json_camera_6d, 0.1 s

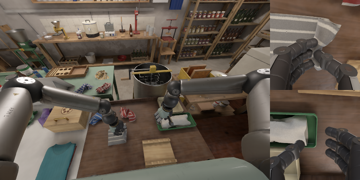R 198 215 660, 1 69 72, -98 17 -15, 38, tips 0 -28 145, 23 27 147, 0 27 147, -23 27 147. L -102 302 671, 18 66 73, 96 -27 1, 0, tips 0 7 143, 23 -4 145, 0 -11 147, -23 -7 145. Base. Camera 777, 0 -69 -73
{"right": {"position": [0.198, 0.215, 0.660], "rotation": [0.221, 0.700, -0.679, -0.975, 0.166, -0.146], "gripper": 0.038, "thumb": [0.000, -0.028, 0.145], "index": [0.023, 0.027, 0.147], "middle": [0.000, 0.027, 0.147], "ring": [-0.023, 0.027, 0.147]}, "left": {"position": [-0.102, 0.302, 0.671], "rotation": [-0.209, -0.705, 0.678, 0.962, -0.272, 0.013], "gripper": 0.000, "thumb": [0.000, 0.007, 0.143], "index": [0.023, -0.004, 0.145], "middle": [0.000, -0.011, 0.147], "ring": [-0.023, -0.007, 0.145]}, "base": [0.000, 0.000, 0.000]}

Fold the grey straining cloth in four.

{"right": {"position": [0.198, 0.215, 0.661], "rotation": [0.221, 0.700, -0.679, -0.975, 0.166, -0.146], "gripper": 0.037, "thumb": [0.000, -0.028, 0.145], "index": [0.023, 0.027, 0.147], "middle": [0.000, 0.026, 0.147], "ring": [-0.023, 0.026, 0.147]}, "left": {"position": [-0.115, 0.307, 0.672], "rotation": [-0.208, -0.706, 0.677, 0.957, -0.289, -0.007], "gripper": 0.000, "thumb": [0.000, 0.001, 0.141], "index": [0.023, -0.003, 0.145], "middle": [0.000, -0.003, 0.145], "ring": [-0.023, -0.005, 0.145]}, "base": [0.000, 0.000, 0.000]}
